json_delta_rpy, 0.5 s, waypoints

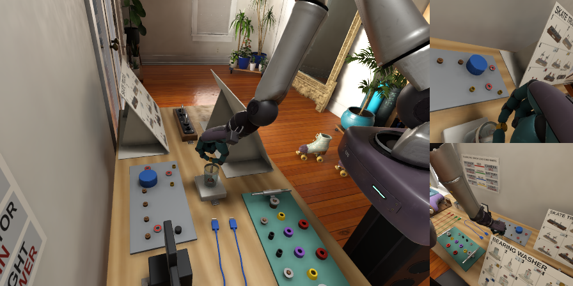R 459 -172 123, 4 -2 -100, 87 -50 5, 4, tips 18 30 106, 19 54 108, 7 44 68, -10 41 60, -22 40 54. Base. Camera 497 379 562, -7 -83 -56, -100 3 8

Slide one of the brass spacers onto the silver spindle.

{"arm": {"position": {"x": -9.0, "y": -5.2, "z": 0.5}, "rotation": {"roll": 0.1, "pitch": 0.2, "yaw": 0.0}, "grip": 0.02, "thumb": {"thumb_x": 0.0, "thumb_y": 1.0, "thumb_z": -1.0}, "index": {"index_x": 0.0, "index_y": -2.9, "index_z": -2.0}, "middle": {"middle_x": 0.0, "middle_y": -0.2, "middle_z": -0.3}, "ring": {"ring_x": 0.0, "ring_y": 0.2, "ring_z": 0.0}, "little": {"little_x": 0.9, "little_y": 0.0, "little_z": -0.4}}, "base": {"forward": -0.1, "left": 0.0, "turn_left": 0.0}}
